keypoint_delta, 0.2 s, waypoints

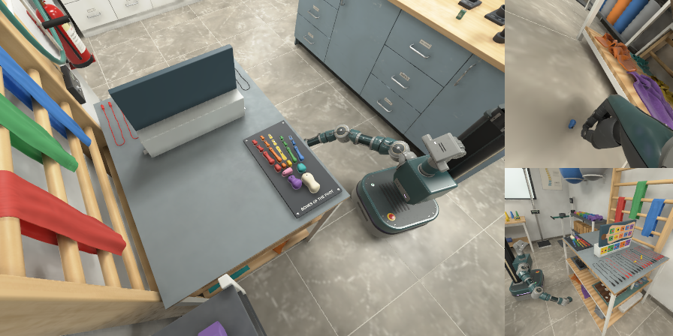R 265 1648 854, 0 100 -1, -30 -1 -95, 0, tips 15 40 125, 17 52 126, 6 44 70, -10 40 62, -21 40 56. Base. Camera 1692, -2 88 48, 100 2 0

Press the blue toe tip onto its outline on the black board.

R503503494502500504499500495t500505499i501496499m500500499r500500499l500500499 B500500500
